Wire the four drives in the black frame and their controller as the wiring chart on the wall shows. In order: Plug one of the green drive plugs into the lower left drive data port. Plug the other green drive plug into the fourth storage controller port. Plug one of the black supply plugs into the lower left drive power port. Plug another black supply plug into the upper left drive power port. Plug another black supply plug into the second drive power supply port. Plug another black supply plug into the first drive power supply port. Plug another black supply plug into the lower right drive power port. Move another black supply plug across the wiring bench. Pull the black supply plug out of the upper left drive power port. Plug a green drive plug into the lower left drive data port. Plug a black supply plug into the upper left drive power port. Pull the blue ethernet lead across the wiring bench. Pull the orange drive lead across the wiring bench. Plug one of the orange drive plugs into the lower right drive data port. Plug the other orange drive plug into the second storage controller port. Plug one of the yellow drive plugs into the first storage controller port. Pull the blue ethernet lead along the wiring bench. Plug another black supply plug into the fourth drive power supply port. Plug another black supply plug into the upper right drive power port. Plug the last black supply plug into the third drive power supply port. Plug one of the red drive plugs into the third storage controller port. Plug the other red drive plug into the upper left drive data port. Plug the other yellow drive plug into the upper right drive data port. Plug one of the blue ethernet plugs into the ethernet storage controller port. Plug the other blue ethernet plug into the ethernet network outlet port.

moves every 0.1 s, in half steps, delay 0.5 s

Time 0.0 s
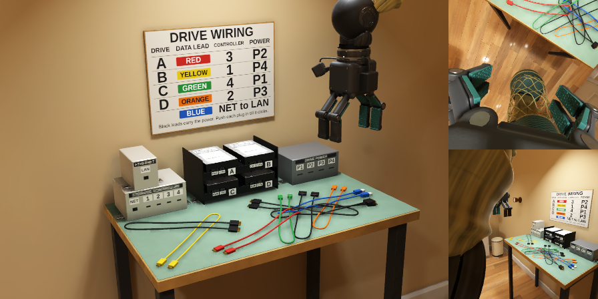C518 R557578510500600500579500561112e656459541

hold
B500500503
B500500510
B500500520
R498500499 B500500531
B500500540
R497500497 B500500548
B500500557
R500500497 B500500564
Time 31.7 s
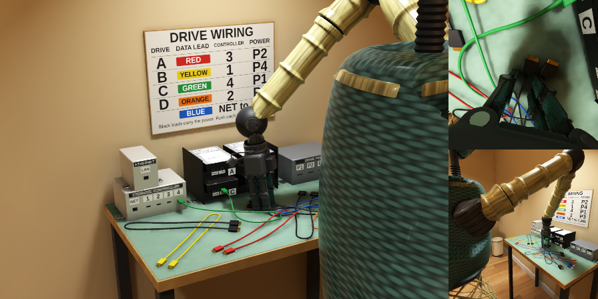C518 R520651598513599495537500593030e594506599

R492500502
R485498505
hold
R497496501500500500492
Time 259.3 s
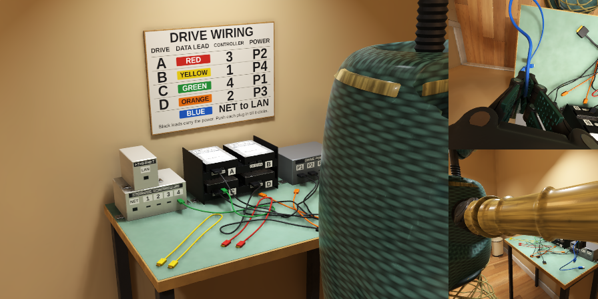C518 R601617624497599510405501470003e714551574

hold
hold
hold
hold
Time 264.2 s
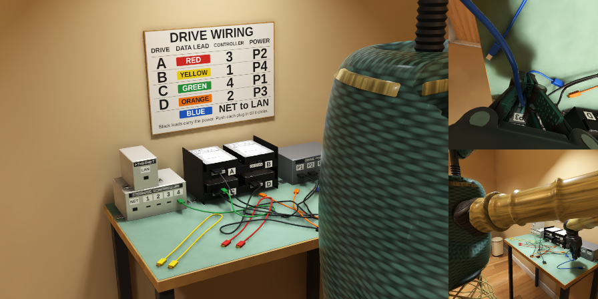C518 R582645631490594532404500470003e696544589

R509482494496506499500
R518462488491512496500
R522442481485526497500
R521426478482540495500e512482486
R513422480481550497500
R505426482484558499500
R497440483488560500500
R494452484491562499500
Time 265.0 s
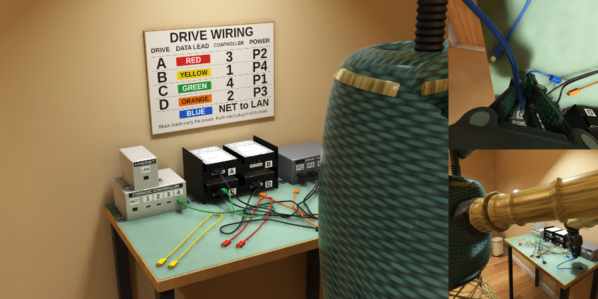C518 R583641630492595530403500475003e698544588

R490466486494564498500e476470511
R489476488497562501500e476480511
R489488491497550501500
R493492493497540501500
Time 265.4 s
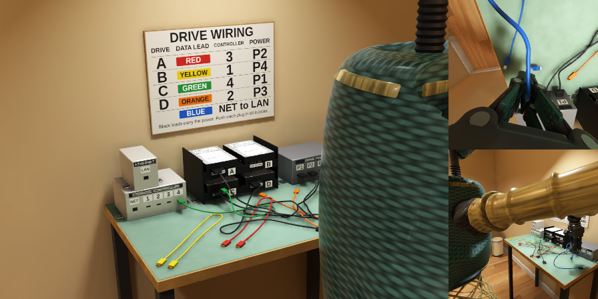C518 R587625626501598519400499509003e699539585

R494496494500530500500
R494498494500520500500
R496500495500510500500
R498500499500504500500
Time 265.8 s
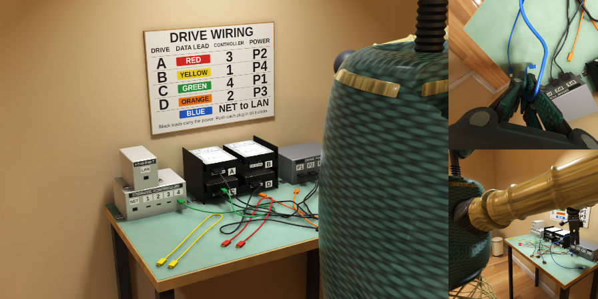C518 R585617623508599513416500554003e694533587

hold
hold
hold
hold
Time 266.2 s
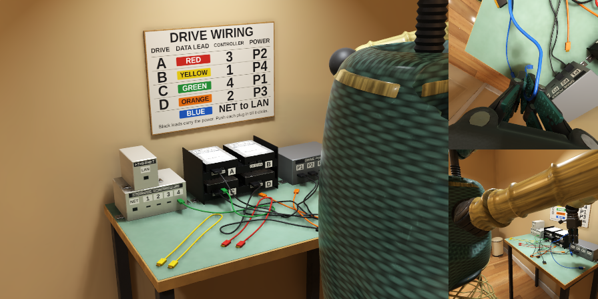C518 R584616621510599510430500572003e691530588

R499512497501494498500
R501530496504488498500
R500546493505482496500e496516509
R502554487506478494500
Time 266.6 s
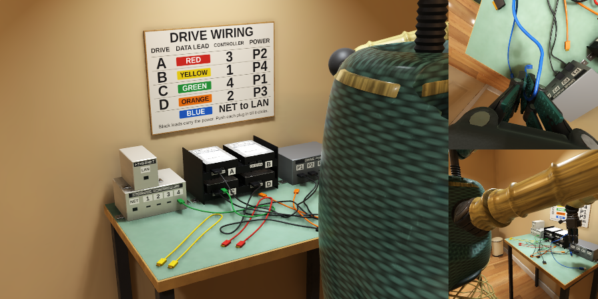C518 R584616621510599509432500573003e691530588

R505558482509476494500
R506556476512478493500
R509556472512482493500
R509552475512484493500e490516512
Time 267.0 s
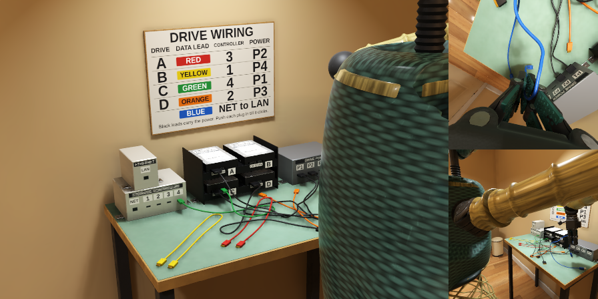C518 R584620621511599511429500570003e690530589

R508546481512488493500
R507538486508494495500
R503526488505496496500
R500516493504496498500
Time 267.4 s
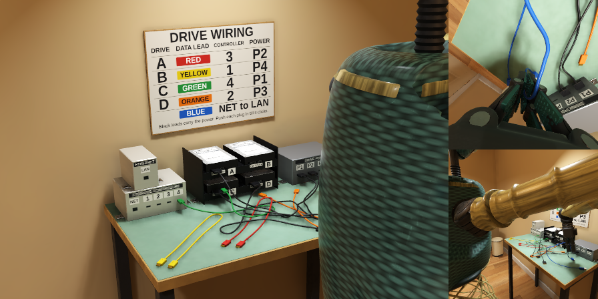C518 R585632618513597519418500557003e688533591

R499510497
R501504498
hold
hold
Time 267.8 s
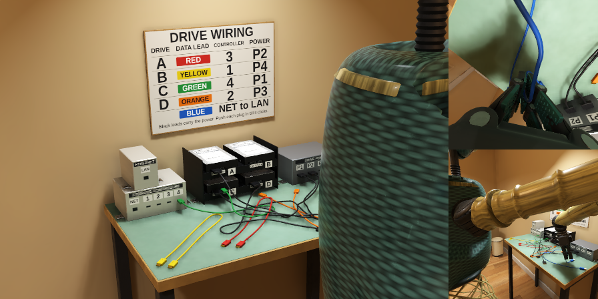C518 R587642613516595528413500550003e685535594

hold
hold
hold
hold
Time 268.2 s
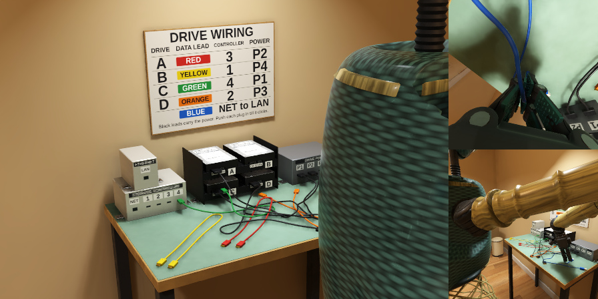C518 R587645612516594530412500548003e684535595

hold
hold
R500502500501500498533
R500500500500500500534
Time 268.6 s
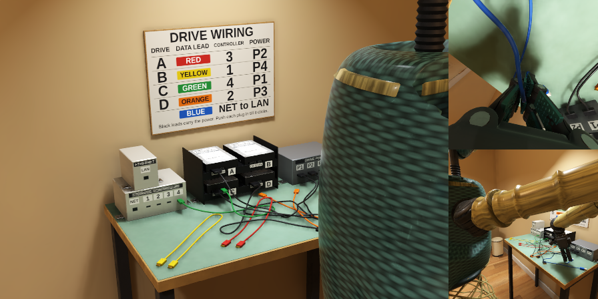C518 R587645612516594530412500548003e684535595

R497484501499502502500
R497462501495504504513e519496486
R494440501488510507500e526492479
R491428503485518509500e526490479
R486432507483526511500e515488484
R483446508486530510500e508490491
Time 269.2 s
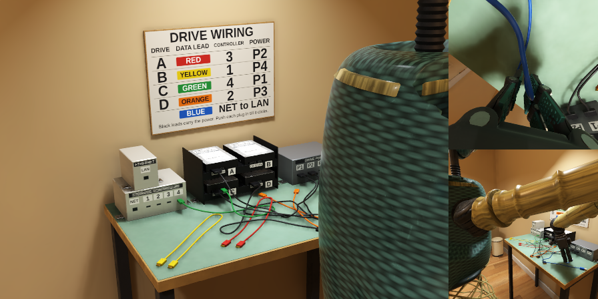C518 R587645612516594530412500548027e684535595

R484464506487526508500e502496497
R489478502491520506500
R494490501
hold
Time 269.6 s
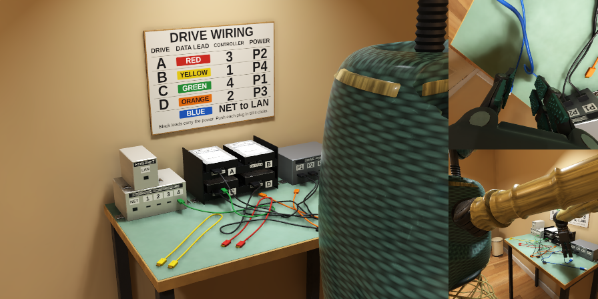C518 R586634613514597522416500555040e689533591

R498500499500500500500
hold
hold
hold
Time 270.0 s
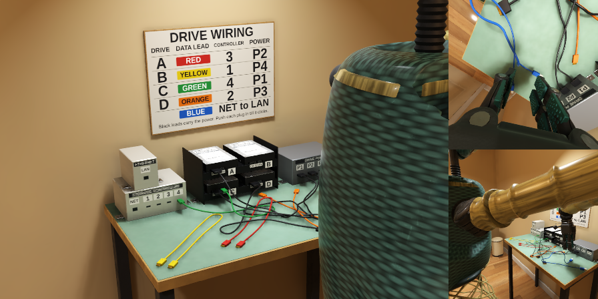C518 R583625614510599510428500570040e690532589

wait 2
R494498472499506502500
R489496440498514503500
R477496411497518505500
R465500393495522504500e472484513
R453504388495524504500e450474522
R448510390496522502500e433466530
